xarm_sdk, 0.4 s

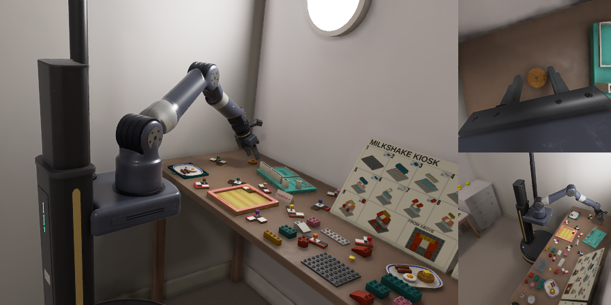R 752 201 40, 52 -4 -85, -5 -100 1, 51. Base. Camera -535 -1084 609, 63 71 -30, 76 -64 8
arm.set_servo_cartesian([752.4, 201.4, 40.3, 179.2, -31.4, -2.6])
arm.set_gripper_position(395)
base.move(0.0, 0.0, 0.0)

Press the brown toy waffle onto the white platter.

arm.set_servo_cartesian([754.4, 201.0, 19.9, 179.2, -30.2, 1.3])
base.move(0.1, 0.1, 0.0)
